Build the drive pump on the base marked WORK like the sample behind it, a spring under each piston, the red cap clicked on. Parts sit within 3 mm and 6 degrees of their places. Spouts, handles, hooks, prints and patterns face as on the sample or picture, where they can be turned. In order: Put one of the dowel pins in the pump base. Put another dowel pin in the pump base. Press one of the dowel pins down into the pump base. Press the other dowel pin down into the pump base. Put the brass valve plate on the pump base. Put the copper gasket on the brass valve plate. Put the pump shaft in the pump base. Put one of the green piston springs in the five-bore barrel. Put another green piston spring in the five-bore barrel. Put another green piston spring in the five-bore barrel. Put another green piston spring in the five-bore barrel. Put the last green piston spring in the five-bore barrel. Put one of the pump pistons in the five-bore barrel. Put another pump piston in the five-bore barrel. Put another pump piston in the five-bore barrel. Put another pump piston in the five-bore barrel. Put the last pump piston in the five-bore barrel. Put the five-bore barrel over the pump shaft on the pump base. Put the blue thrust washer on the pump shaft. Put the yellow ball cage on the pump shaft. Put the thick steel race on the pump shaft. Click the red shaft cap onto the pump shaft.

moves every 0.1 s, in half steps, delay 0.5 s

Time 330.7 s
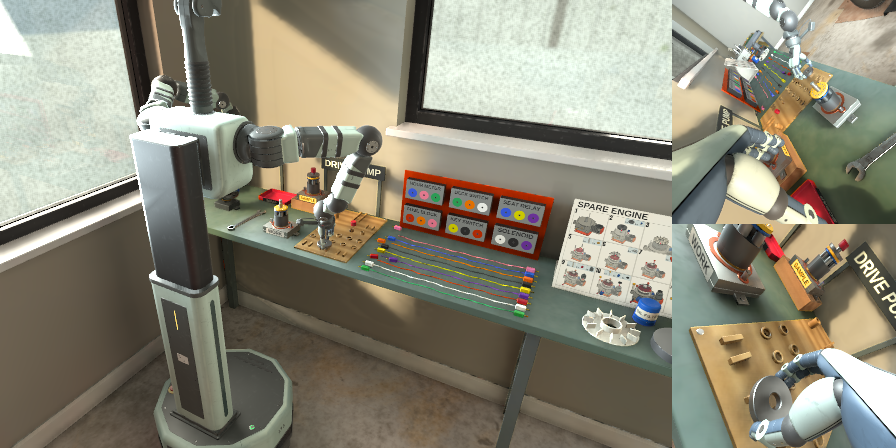C527 R489701614499600502514498599049t513507605i520568605m506568605r492534552e520595578 L409654701500600500409500541081t513510603i518411604m503411605r489410602e338578674

R484456511e498466497
R467442525t501510499r500501499e491450518
R450438540e475446549
R437442553e458442577
R431448559
R429452559r499501499
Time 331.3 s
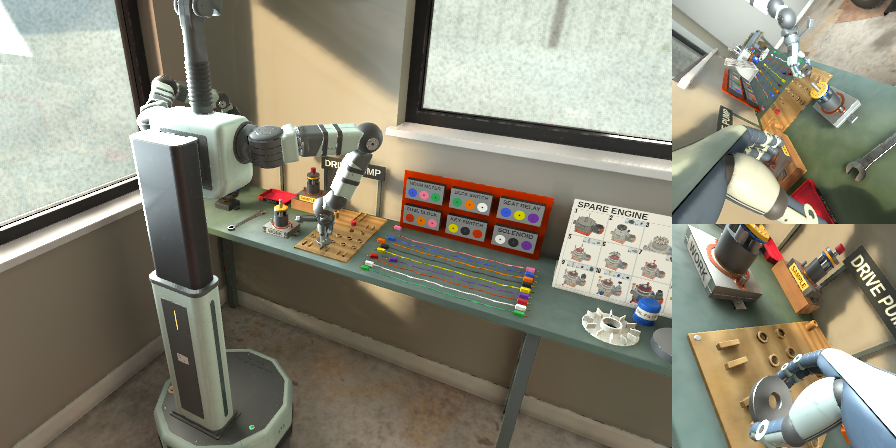C527 R488698615499600502514498599049t512507605i520567605m506568605r492534549e520593578 L409654701500600500409500541081t513510603i518411604m503411605r489410602e338578674

R429454559
R429456556
R430456558
R430458558
R432462556
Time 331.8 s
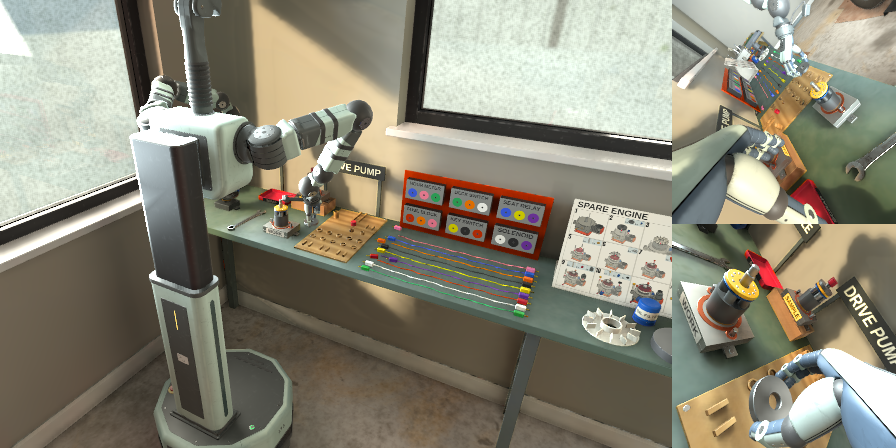C527 R473684627499600502514499599049t513507604i520567605m506568605r492535548e512579591 L409655701500600500409499541081t513510603i518411604m503411605r489410602e338578674

R439470552
R446480545e450494520
R459496533e471508518
R475512520499500503500e480518516
R488512508e490514510
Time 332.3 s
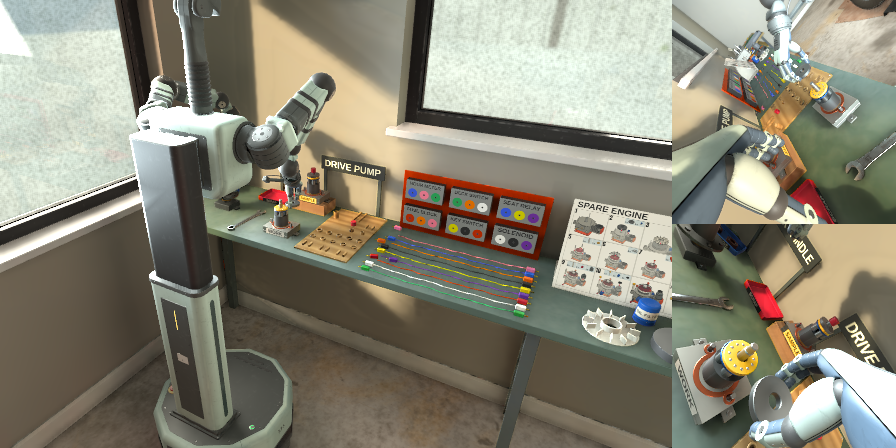C527 R455673643499600501513499599049t513507604i520567605m506568605r491536547e484564612 L409655701500600500409500541081t513510603i518411604m503411605r489410602e337578674

hold
hold
hold
hold
hold
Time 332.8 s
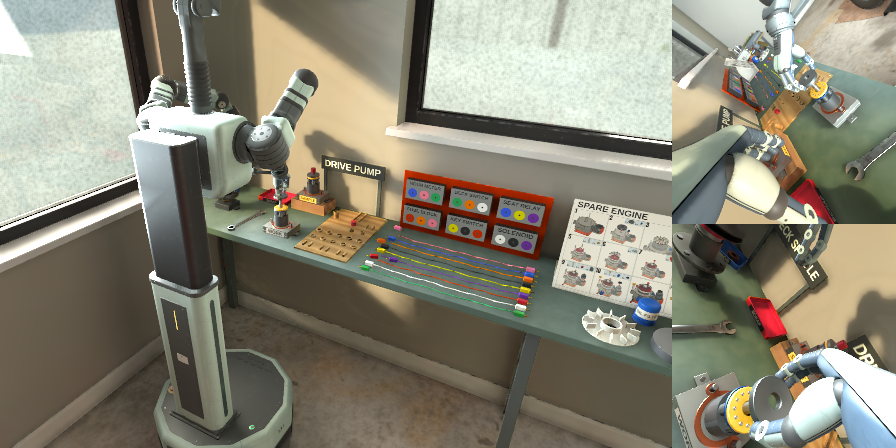C527 R444672653498600500514500599049t513507604i520567605m506568605r491536547e471562618 L409655701500600500409500541081t513510603i518411604m503411605r489410602e338578674

R503498498
hold
R502498496
hold
hold
R501502497502500499500
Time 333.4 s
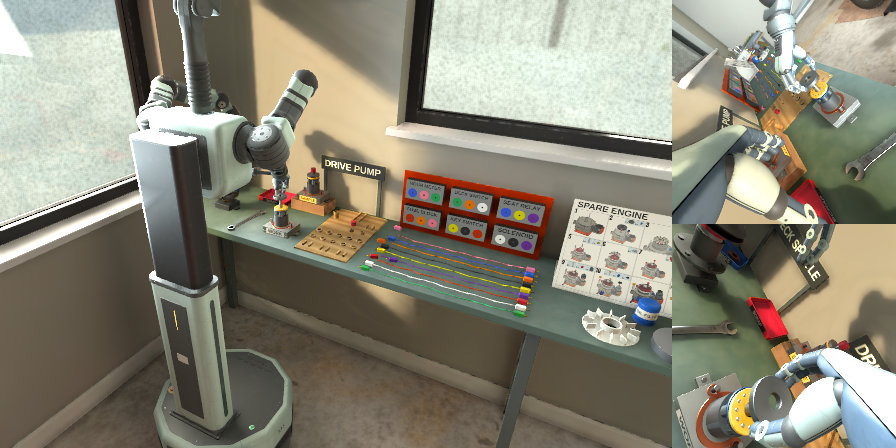C527 R443672653498600500514500599049t513507604i520567605m506568605r491536547e470562618 L409654701500600500409500541081t513510603i518411604m503411605r489410602e337578674

R502506496
R502510496
R501510497501500502500
R499510496
R501512497
R501516497
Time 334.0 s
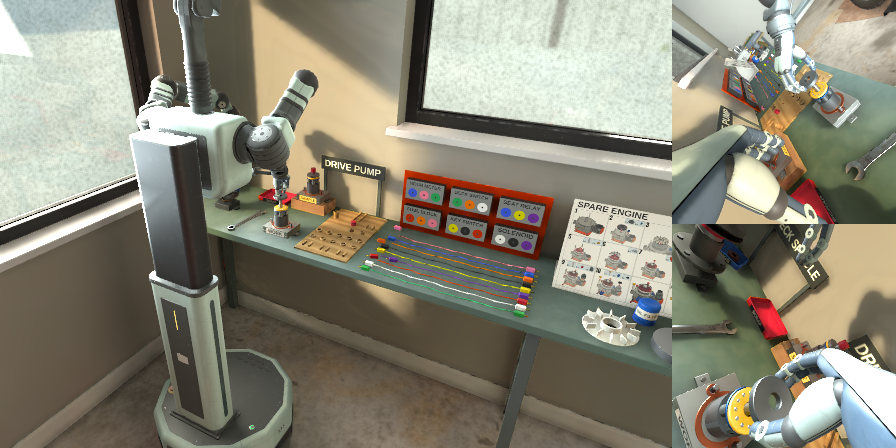C527 R444672652498600501514500599049t513507604i520567605m506568605r491536547e470563618 L409655701500600500409500541081t513510603i518411604m503411605r489410602e337578674

R501518497
R499522496
R501522497
R501518497
R501512497
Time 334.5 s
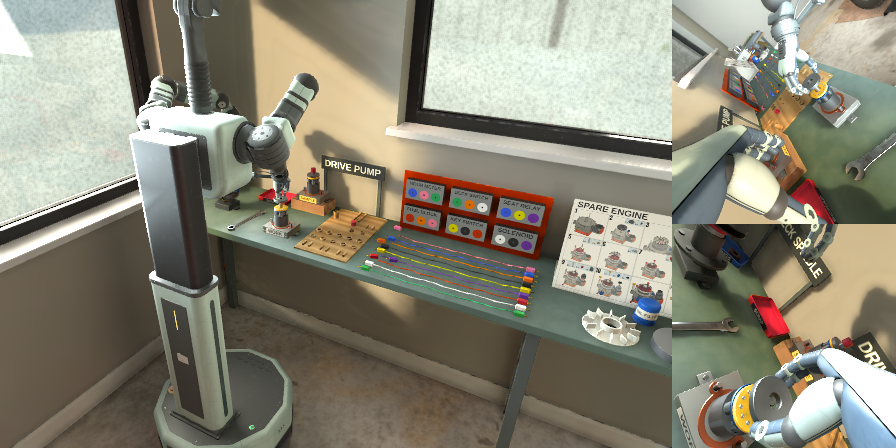C527 R444676652498600501514499599049t513507604i520567605m506568605r491536547e471566620 L409655701500600500409500541081t513510603i518411604m503411605r489410602e338578674

R501506497
hold
hold
hold
R501498497t500505500i500498500m500498500
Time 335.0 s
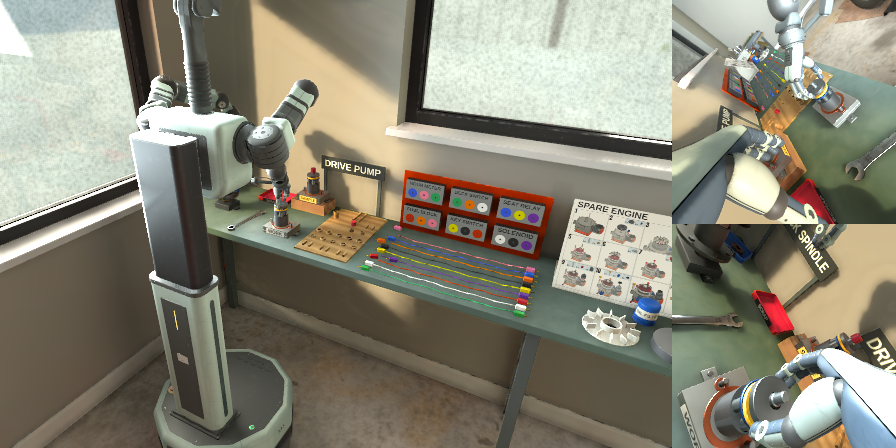C527 R444681652498600501514499599049t513507604i520567605m506568605r491536547e471571622 L409655701500600500409500541081t513510603i518411604m503411605r489410602e337578674

Rt500501500i500499500m500499500
Rt500499500i500501500m500501500
hold
Rt500499500i500501500m500501500
Rt500499500i500502500m500501500
Rt500495500i500505500m500505500
Rt500494500i500509500m500508500r500499504
Rt500496500m500507500r501498505
Rt500499500r501499506
R501488497r500499505
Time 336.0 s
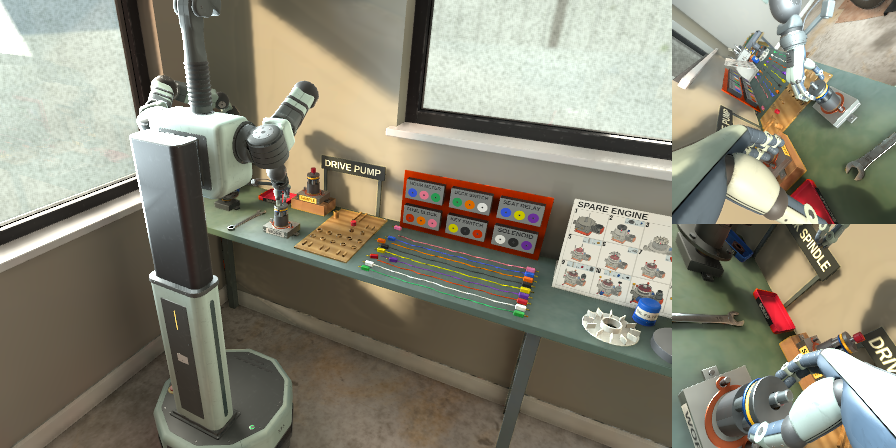C527 R444682652498600501514499599052t513504604i520569606m506570605r491536547e471572622 L409655701500600500409500541081t513510603i518411604m503411605r489410602e337578674

R501470497t500501500
R502466496r500500502
R501480494
hold
hold
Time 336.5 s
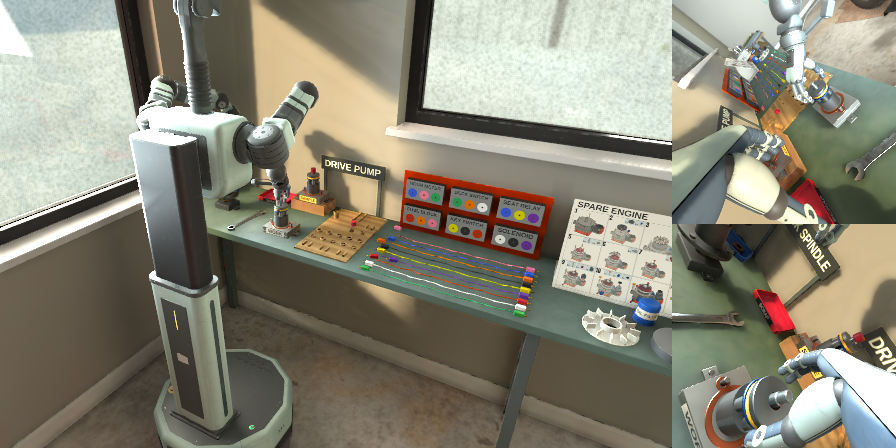C527 R444682652498600501514499599066t513499604i520578606m506578605r492534553e471572622 L409655701500600500409500541081t513510603i518411604m503411605r489410602e338578674

hold
R514480500t500504500i499497500m500497500
R533464502t500507500i500494500m500493500
R562474506t500510500i500491500m500490500
R585496507t500511500i500490500m500489500
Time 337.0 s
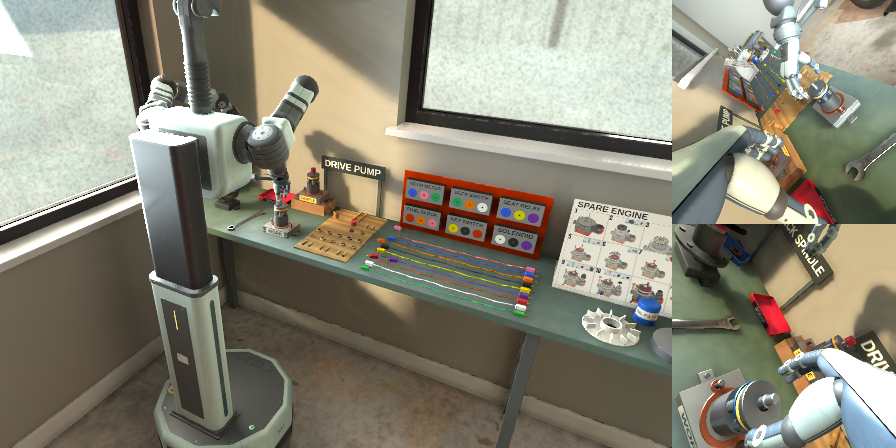C527 R444677652498600501514499599065t513500604i520578606m506578605r492534555e471567620 L409654701500600500409500541081t513510603i518411604m503411605r489410602e338578674

R600514511t500511500i500489500
R598524512499500498500t500504500i500495500m500495500
R596530512t500503500i500496500m500496500
R593530511t500500499m500499500
R593530511t500505499i499495499m500497499r500500499
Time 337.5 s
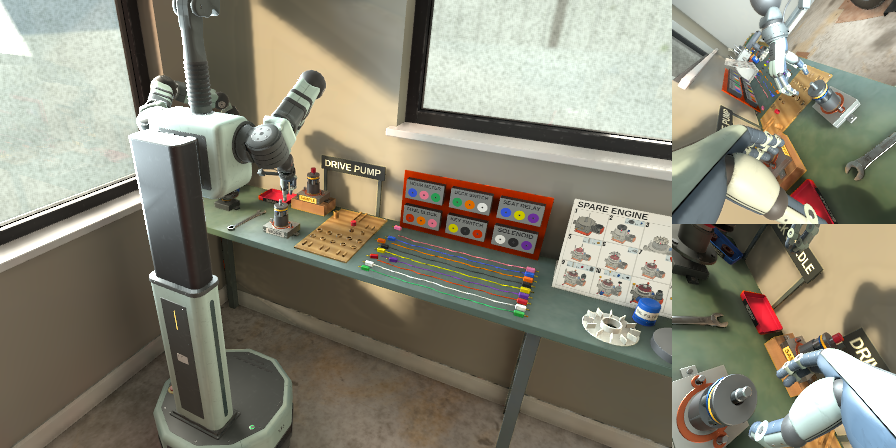C527 R453673653498600501514499599050t513508605i520571606m506570605r492534555e477562616 L409654701500600500409500541081t513510603i518411604m503411605r489410602e338578674

R593530511t500502500i500499500m500499500r500500501
R594530513t500502500i500499500m500498500r499500500
R594532513t500499500i500501500m500500501r500500501
R594532513i500501500
R591534513m500501500
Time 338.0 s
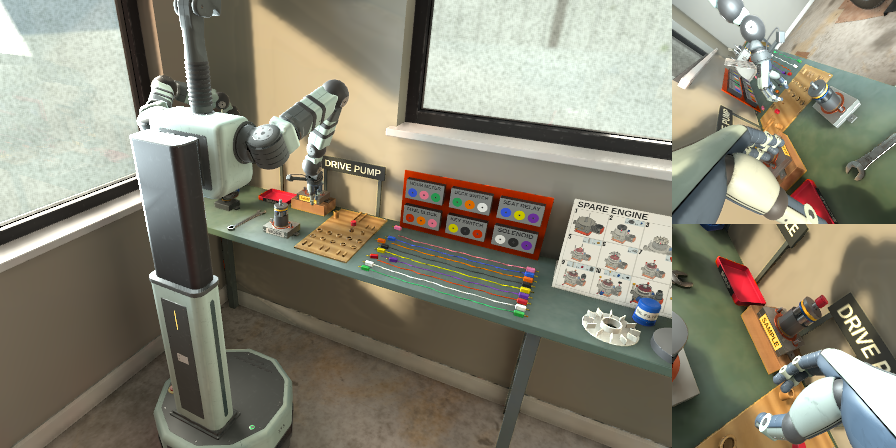C527 R478679657499600501514499599034t513516604i520562606m506562605r492534555e494568607 L409655701500600500409500541081t513510603i518411604m503411605r489410602e337578674

R581536512
R569536508502502499500t500500501
R549538505
R531536503
R513522501
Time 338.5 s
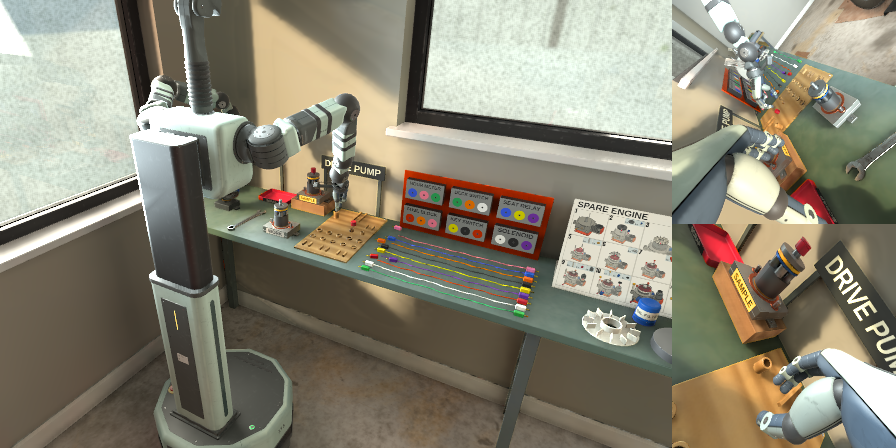C527 R503688661499600501513499599031t513517604i520561605m506561606r492534556e503577603 L409654701500600500409500541081t513510603i518411604m503411605r489410602e337578674

hold
hold
hold
hold
hold
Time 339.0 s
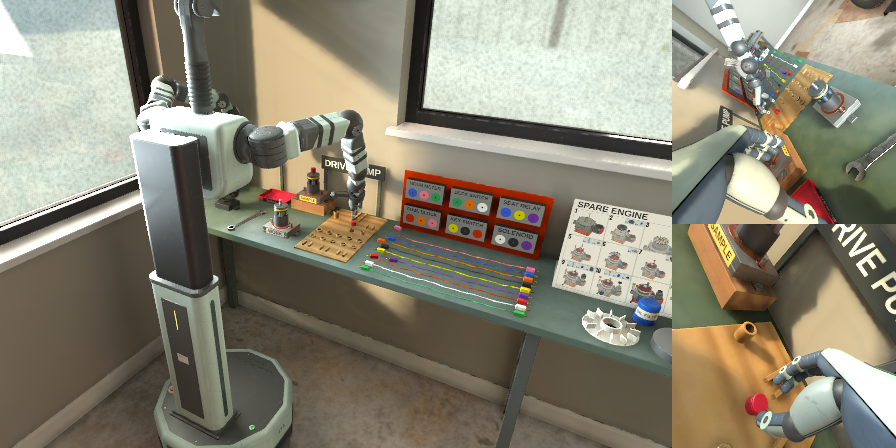C527 R517698663499600501514499599032t513517605i520561605m506562605r492534556e506589602 L409654701500600500409500541081t513510603i518411604m503411605r489410602e337578674

R497500499
hold
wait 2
R499510498
R499520498
R499524498
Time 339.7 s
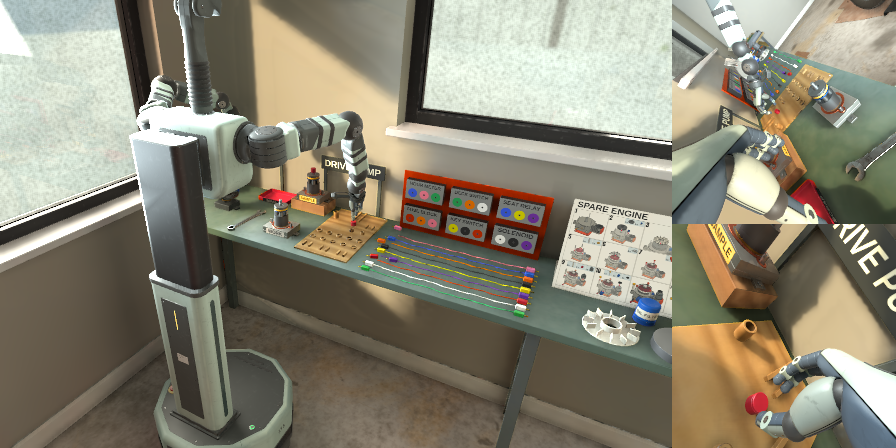C527 R517698663499600502514498599032t513517605i520561605m506562605r492534556e506591602 L409654701500600500409500541081t513510603i518411604m503411605r489410602e337578674

R499522498
R499518498
R499512498
R499506498
hold
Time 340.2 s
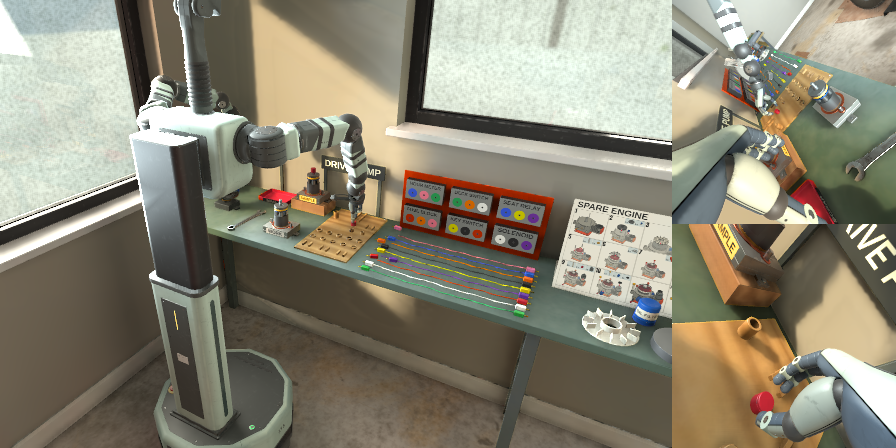C527 R517701663499600502514498599032t513517605i520561605m506562605r492534556e506593603 L409654701500600500409500541081t513510603i518411604m503411605r489410602e337578674

hold
hold
Rt500505500i500496500m500496500
Rt500506500i500495500m500495500
Rt500506500i500495500m500495500
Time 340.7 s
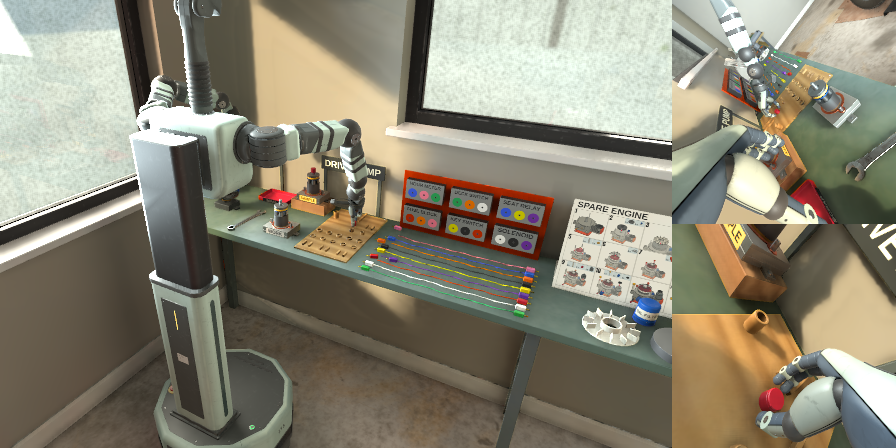C527 R517705663499600502514498599032t513517605i520561605m506562605r492534556e505597603 L409654701500600500409500541081t513510603i518411604m503411605r489410602e337578674

Rt500506500i500495500m500495500
Rt500505500i500495500m500495500
Rt500506500i500495500m500495500
Rt500504499i500499500m500499500
Rt500508497i499498499m500497498r500500498
R496486498t500509497i499497499
R491462497t500510497i499494498m499494498r500500497e507468493 Le504502502
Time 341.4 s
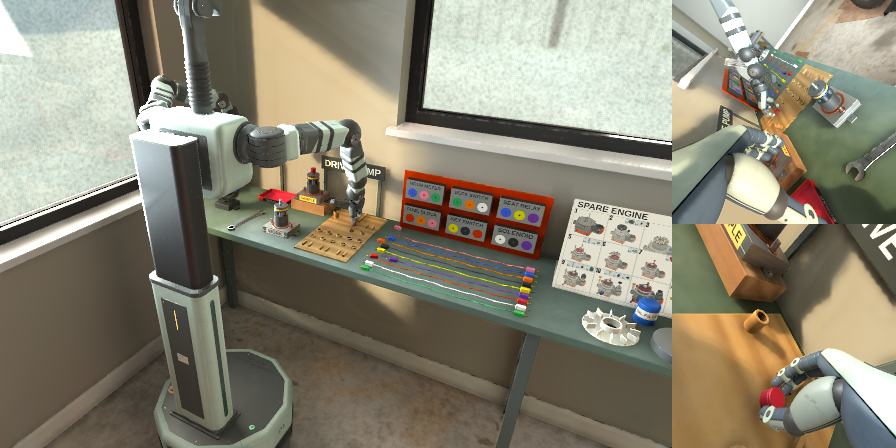C527 R517705663499600502514498599020t513524605i520556605m506556605r492534556e505597603 L409654701500600500409500541081t513510603i518411604m503411605r489410602e337578674

R471442493
R443432488t501509498r500500498
R418436483
R408442483m500495498r500500498
R404452484
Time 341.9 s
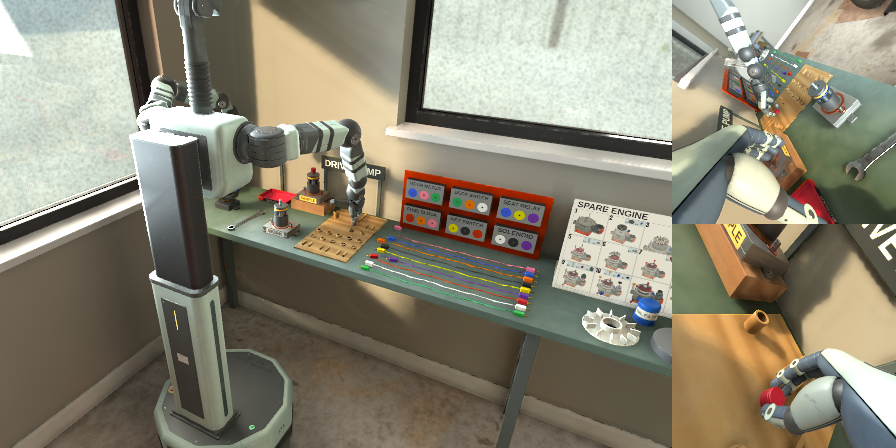C527 R517704663499600502514498599016t513526605i520554606m506555605r492534555e505596603 L409655701500600500409500541081t513510603i518411604m503411605r489410602e337578674

R401456483i500496499r500500498
R400458481
R403456482
R403456482r500501499
R401456483
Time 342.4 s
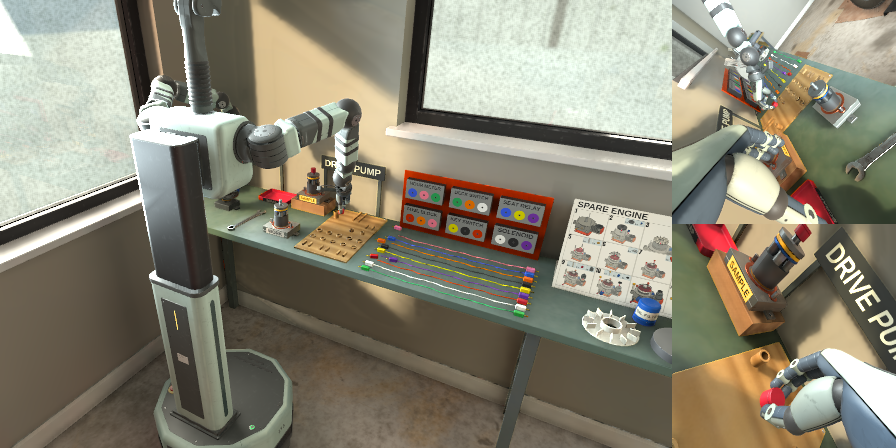C527 R501689661499600502514498599016t513525605i520553605m505554606r492534552e504579603 L409654701500600500409500541081t513510603i518411604m503411605r489410602e337578674

R401458483
R401460483
R405466482r500501499
R414472484e428482525
R430488487
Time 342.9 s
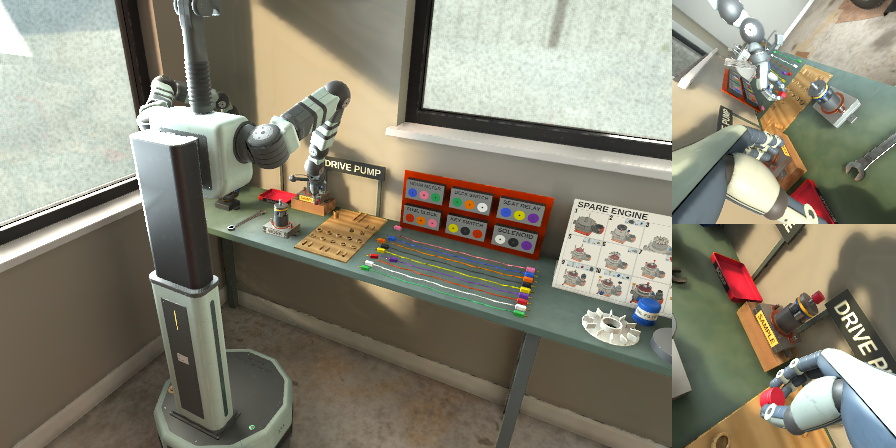C527 R476678657499600502514498599016t513525605i520553605m505554605r492534550e494567607 L409655701500600500409500541081t513510603i518411604m503411605r489410602e337578674

R450506491
R473514492
R489508495
hold
hold
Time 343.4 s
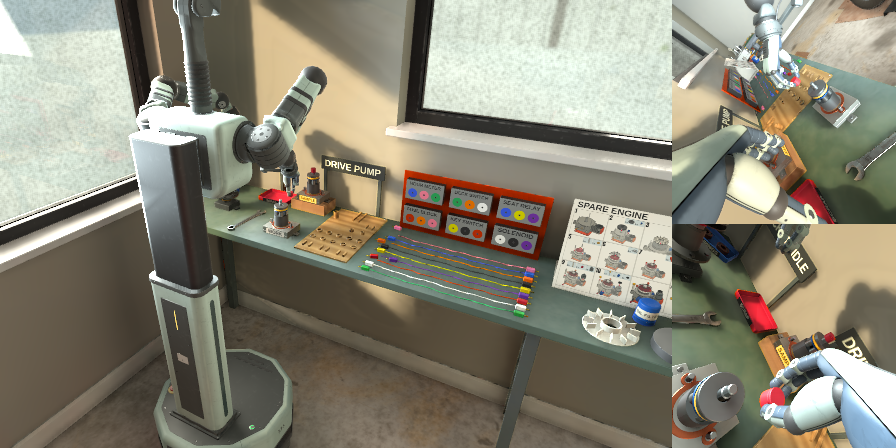C527 R451669653499600501514499599016t513525605i520553605m505554605r492536548e476559614 L409655701500600500409500541081t513510603i518411604m503411605r489410602e337578674

hold
R501504497502500499500
R499510496
R501512494
R502510496
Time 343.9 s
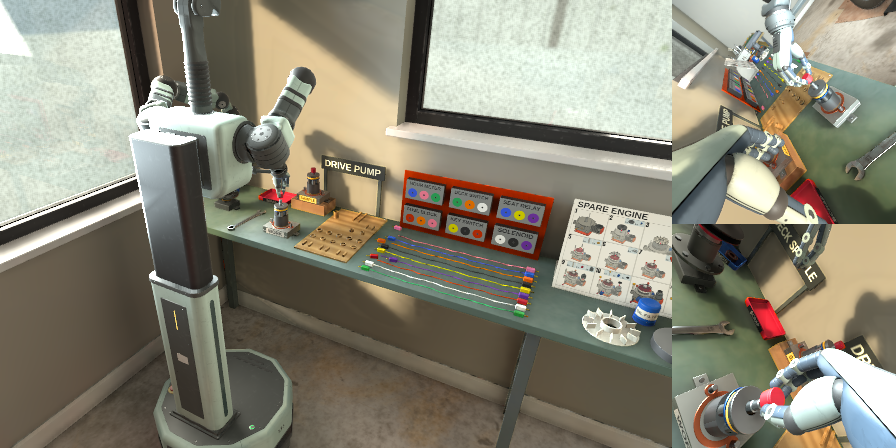C527 R444670652499600501515499599016t513525605i520553605m505554605r492536548e469560618 L409655701500600500409500541081t513510603i518411604m503411605r489410602e338578674

R501512497
R501512497
R501512497
R501510497
R501506497
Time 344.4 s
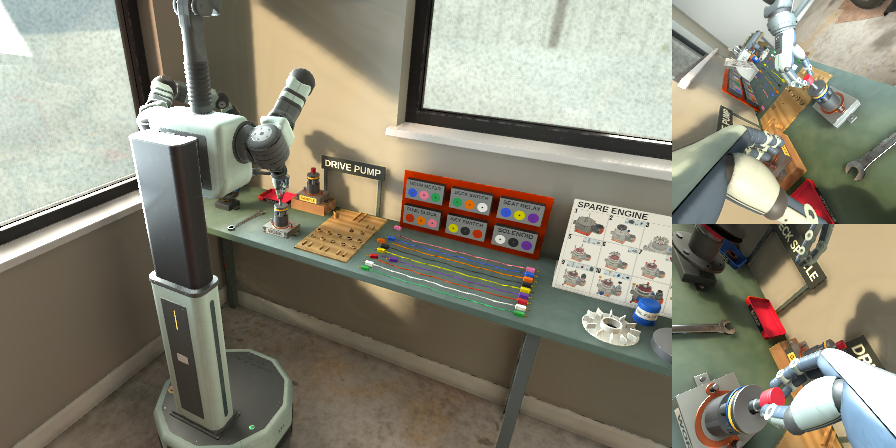C527 R444672652499600502514498599016t513525605i520553605m505554605r492536548e468562619 L409655701500600500409500541081t513510603i518411604m503411605r489410602e337578674

R501502497
hold
hold
R501500497t501512497i498494499m500495498
R501502497t502520493i498490497m500491496
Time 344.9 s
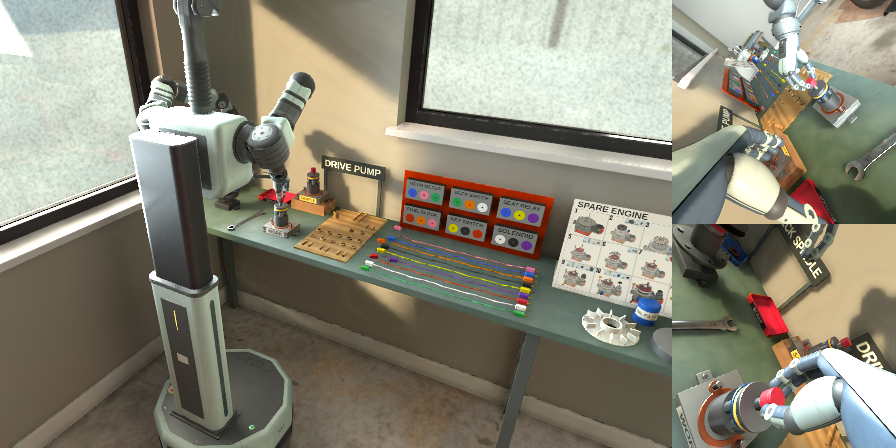C527 R444675652499600502515499599016t513525605i520553605m505554605r492536548e468565620 L409655701500600500409500541081t513510603i518411604m503411605r489410602e337578674

R501506497t503527489i498486495m500487494
R499510496
R500514493r500500499
R500518493500500500500
R500520493
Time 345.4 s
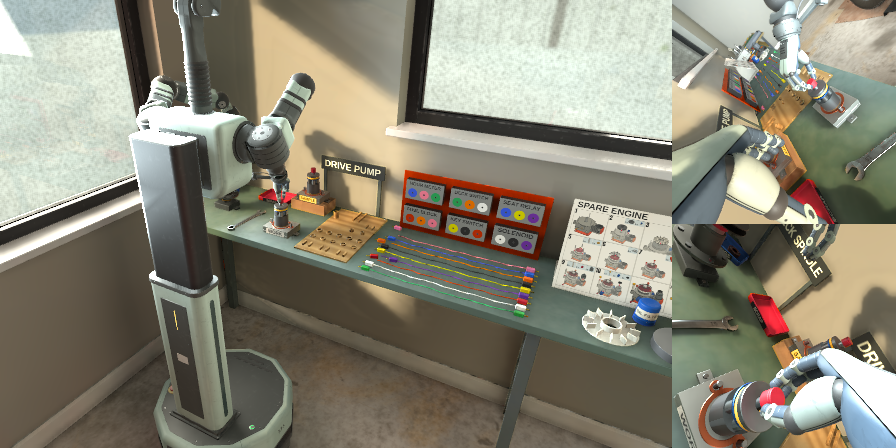C527 R444676652499600502515498599015t513526605i520553606m505554605r492536548e468565621 L409655701500600500409500541081t513510603i518411604m503411605r489410602e337578674

R502520492
R502520492
hold
hold
R501508494
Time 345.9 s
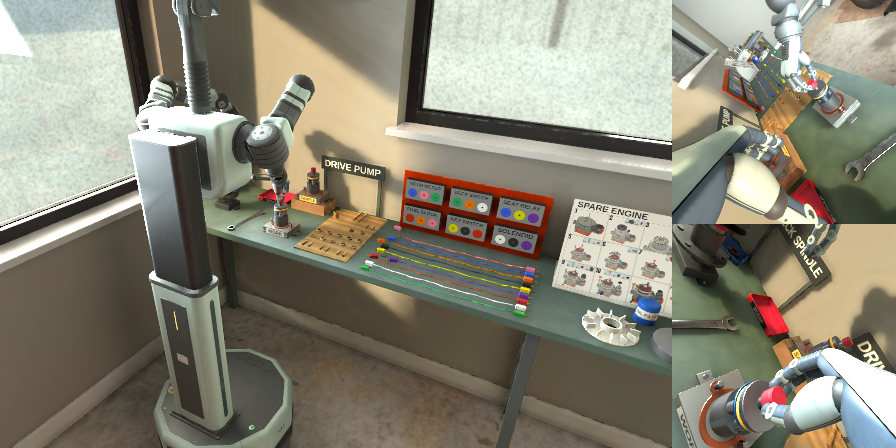C527 R444677652500600503515497599014t513526605i521552605m506553605r492536547e468567621 L409654700500600500409500541081t513510603i518411604m503411605r489410602e338578674

R502496496
R503492498
R501490497
R499488496
R499486496
hold
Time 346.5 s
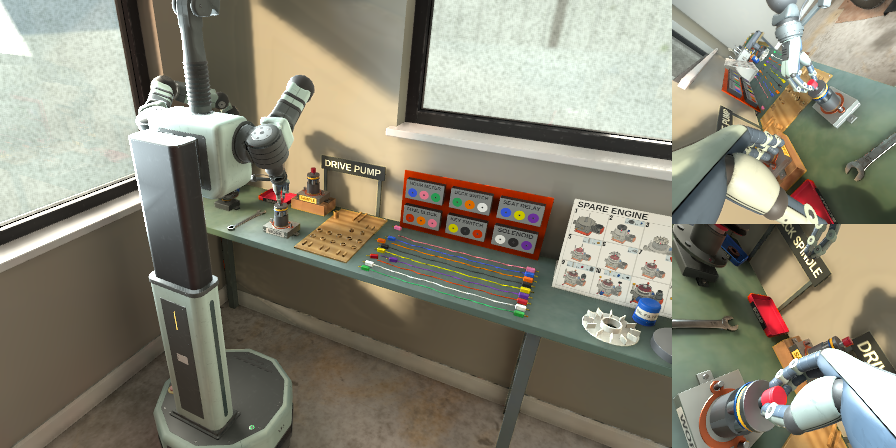C527 R444677652500600503515497599014t513526605i521552605m506553605r492536547e468567621 L409655701500600500409500541081t513510603i518411604m503411605r489410602e338578674

hold
hold
R501502497
R501506497
R501508497
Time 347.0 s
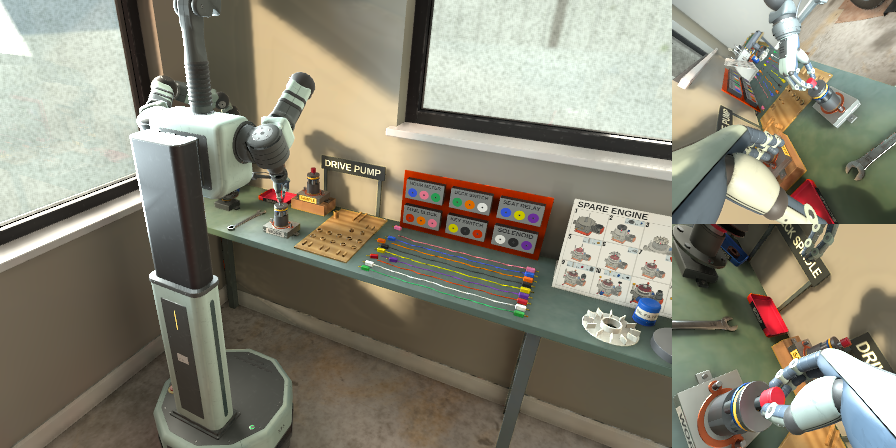C527 R444675652499600502515498599014t513526605i521552605m506554605r492536547e468564620 L409654701500600500409500541081t513510603i518411604m503411605r489410602e337578674

R501506497
R501504497
hold
R499498496
hold
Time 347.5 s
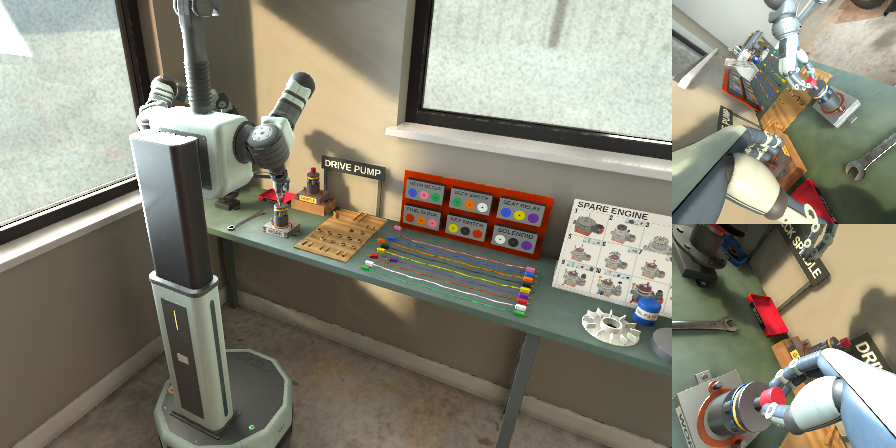C527 R444675652499600502515498599014t513526605i521552605m506554605r492536547e468565620 L409655701500600500409500541081t513510603i518411604m503411605r489410602e337578674

Rt502520493i498491497m499490496
Rt501507498i499497499m500497499
Rt500499500i500501500m500501500
hold
Rm500501500
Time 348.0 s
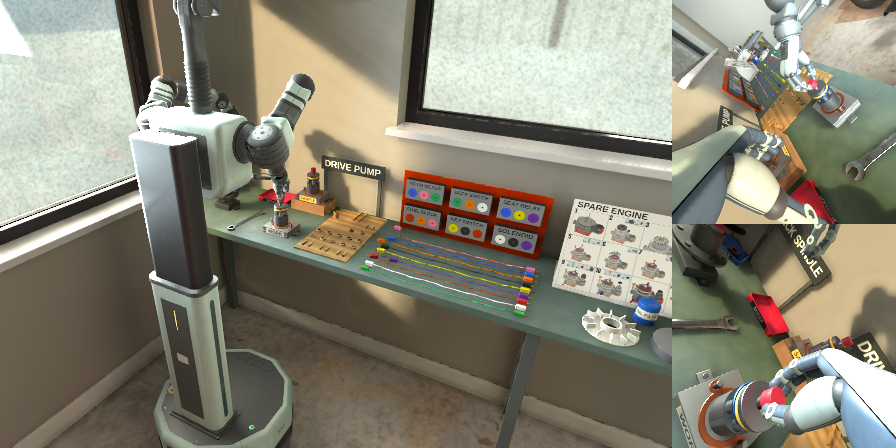C527 R444676652499600502515498599014t513526605i521552605m506554605r492536547e468566621 L409654701500600500409500541081t513510603i518411604m503411605r489410602e337578674

Rt500500499i500501500
Rt500498500i500503500m500503500
Rt500493500i500507500m500507500r500499502
Rt500490500i499509500m500510500r500499504
R501500497t500489500i499510500m500510500r500498505
Rt500490500i499510500m500509500r500499505
Rt500494500i500506500r500499504
Rm499502500r500500503
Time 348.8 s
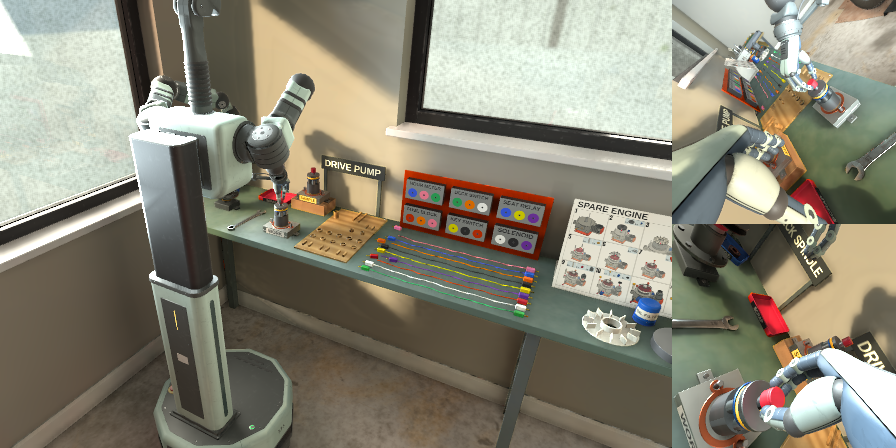C527 R444676652499600502515498599020t512523605i521555605m506556605r492536547e468566621 L409655701500600500409500541081t513510603i518411604m503411605r489410602e337578674

Ri500501500
R501494497
R505470497
R513448494
R540446477
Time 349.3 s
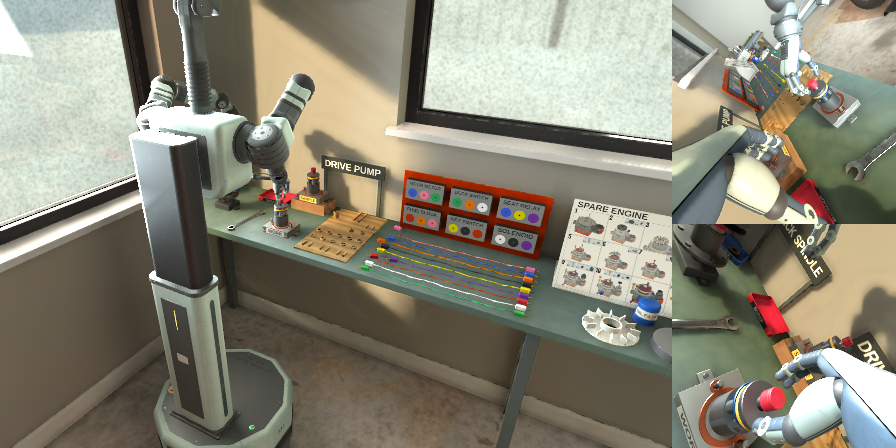C527 R444676652499600502515498599047t512510605i520569606m506570605r492534554e468566621 L409655701500600500409500541081t513510603i518411604m503411605r489410602e337578674

R569458460
R585474454498500501500e600480436
R580488457e601496435
R564496463
R550498470
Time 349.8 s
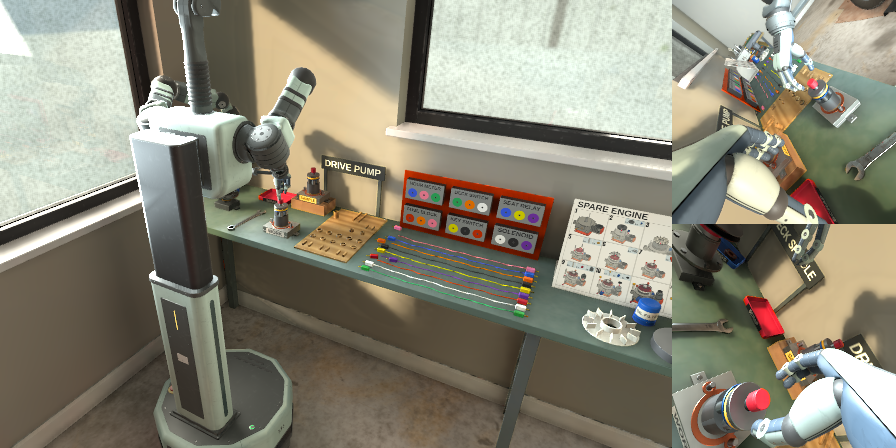C527 R445669651499600502514498599049t512509605i520570606m505570605r492534555e469561618 L409655701500600500409500541081t513510603i518411604m503411605r489410602e337578674

R528498484
hold
hold
R499500498
hold
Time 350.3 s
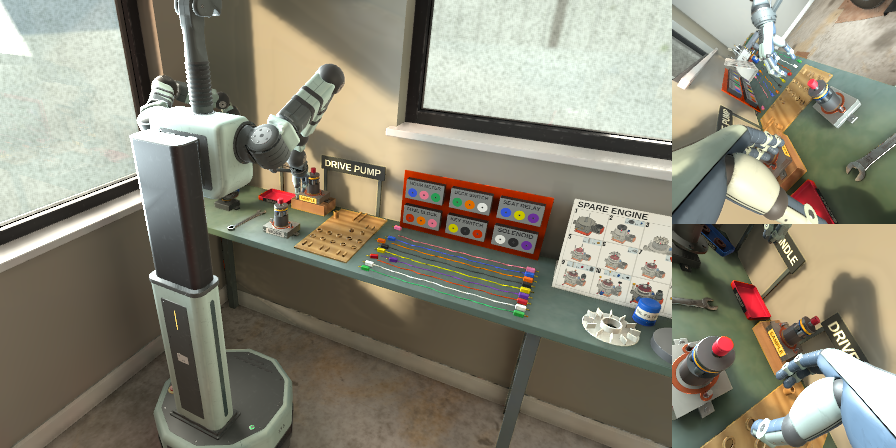C527 R465665641499600502515498599049t512509605i520570606m505570605r492534555e490555603 L410655701500600500409500541081t513510603i518411604m503411605r489410602e338578674

hold
hold
R499500496
hold
R501500497
hold
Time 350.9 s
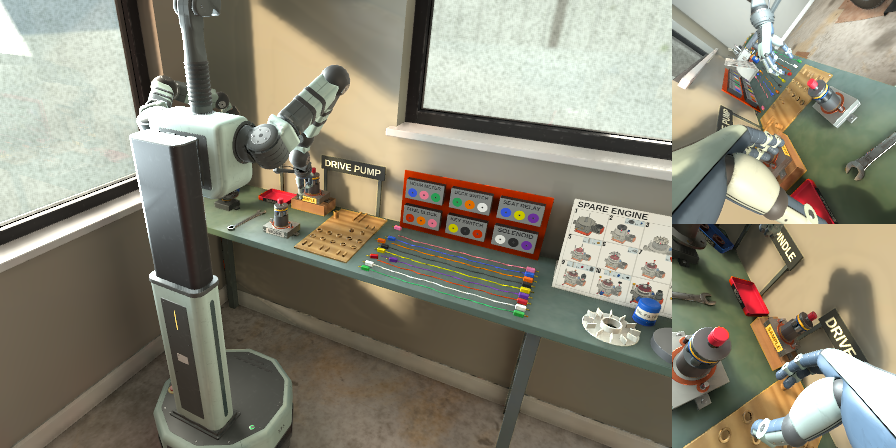C527 R467665640499600502514498599049t512509605i520570606m505570605r492534555e495556599 L409655701500600500409500541081t513510603i518411604m503411605r489410602e337578674

hold
hold
hold
hold
hold
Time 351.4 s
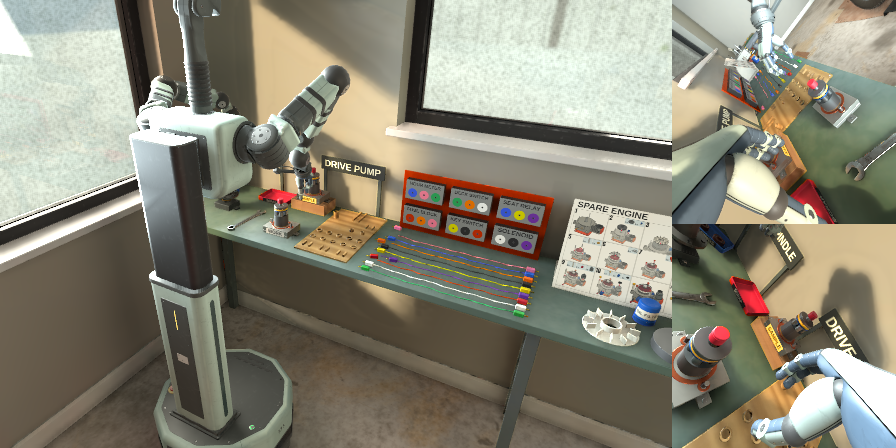C527 R467665640499600502514499599049t512509605i520570606m505570605r492534555e495556599 L409654701500600500409500541081t513510603i518411604m503411605r489410602e337578674

hold
hold
hold
hold
hold
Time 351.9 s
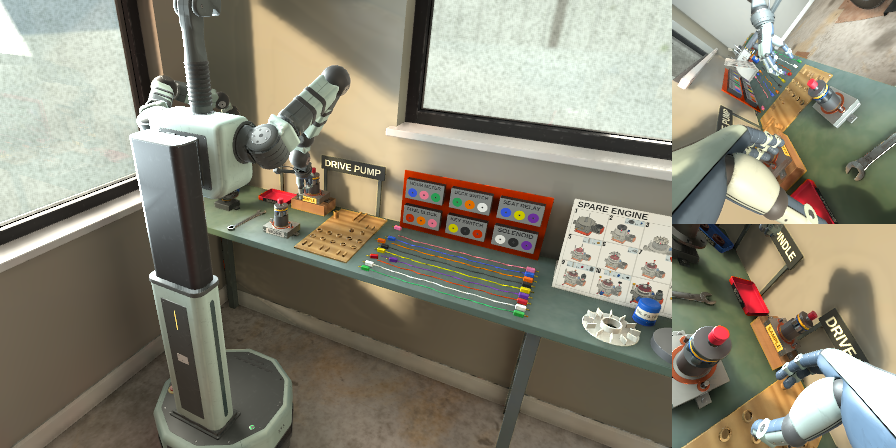C527 R467665640499600502514499599049t512509605i520570606m505570605r492534555e495556599 L409654701500600500409500541081t513510603i518411604m503411605r489410602e337578674

done
